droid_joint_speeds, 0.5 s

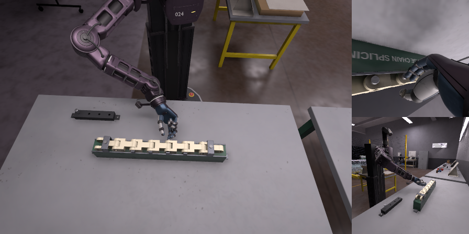R joints 72 57 -113 110 -24 -45 -18, 561 -216 92, 97 -25 5, 21 67 -71, 25, tips 12 21 105, 20 58 105, 6 58 105, -9 34 55, -18 33 50. Torso joints 717. Base. Camera 866 -295 739, -49 18 -86, 30 95 3

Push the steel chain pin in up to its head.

[0.00, 0.02, 0.00, 0.04, 0.00, -0.02, -0.02, 0.69, 0.000, 0.000, 0.000, 0.000, -0.002, 0.002, 0.000, 0.000, 0.000, 0.000, 0.000, 0.000, 0.000, 0.000, 0.000, 0.002, 0.000, 0.000, 0.000]
